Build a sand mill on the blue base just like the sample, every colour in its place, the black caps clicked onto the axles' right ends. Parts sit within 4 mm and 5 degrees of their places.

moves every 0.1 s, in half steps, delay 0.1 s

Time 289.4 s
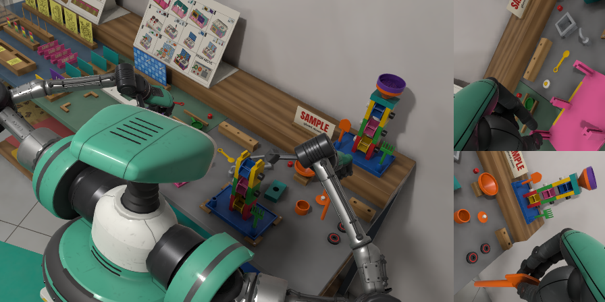C543 R581691435538591486534500594000t515540624i524553625m506554625r490543556l478542551e585684350 L470719520489597523410500457000t515463624i516443626m506456574r490460566l479461559e371682479

B490544501
B490549501
B489552501
B489555501
B488557501
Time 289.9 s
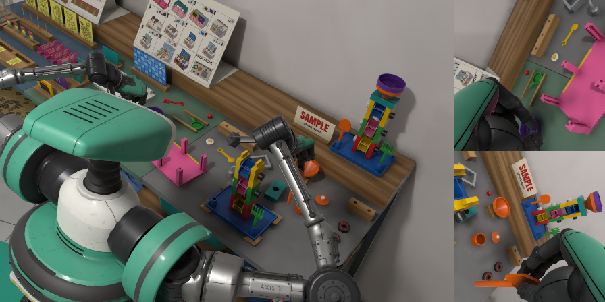C543 R559691446539591486533500594000t515540624i524553625m506554625r490543556l478542551e565684361 L448719531489597523410500457000t515463624i516443626m506456574r490460566l479461559e350682490

B488556501
B488554501
B489552501
Rt501515494 B490548501
B491542501
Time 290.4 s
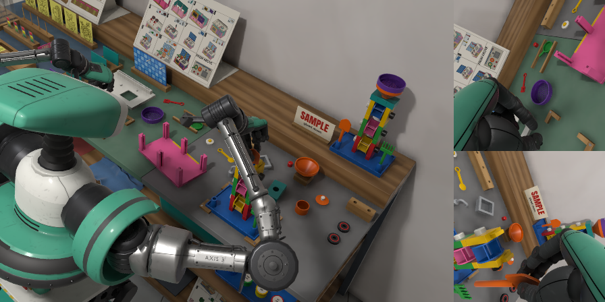C543 R533690460539591486533500594000t515540624i524553625m506554625r490543556l478542551e539684375 L422719545489597523410500456000t515463624i516443626m506456574r490460566l479461559e324682503

B492536501
B494529501
B494523503
B496514501
hold
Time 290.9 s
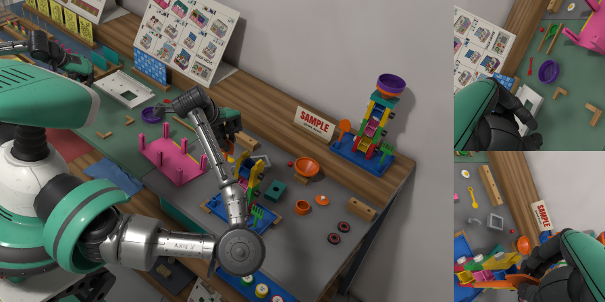C543 R518690466539591487533499594000t515539624i523553625m506554625r490543556l478542551e524684385 L407718550489596524410500456000t515463624i516443626m506456574r490460566l479461559e308682510

hold
R508504498501500502500
hold
hold
hold
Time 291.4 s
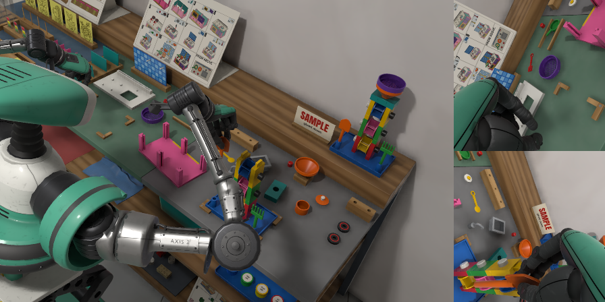C543 R517690468538591487533499594000t515539624i523553625m506554625r490543556l478542551e523684387 L405719552489597523410500456000t515463624i516443626m506456574r490460566l479461559e306681511

hold
hold
hold
hold
R498528515500508500500
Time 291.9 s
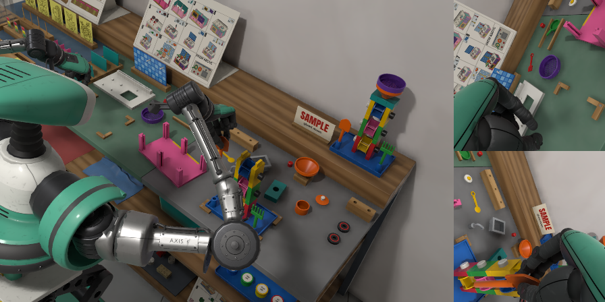C543 R516690469539591487533500595000t515539624i523553625m506554625r490543556l478542551e523684387 L405719553489597523410500456000t515463624i516443626m506456574r490460566l479461559e306681511

R499556529500518500500
R500582539499528498500
R501596544499534498500
R500606542500534500500
R499604538500530500500
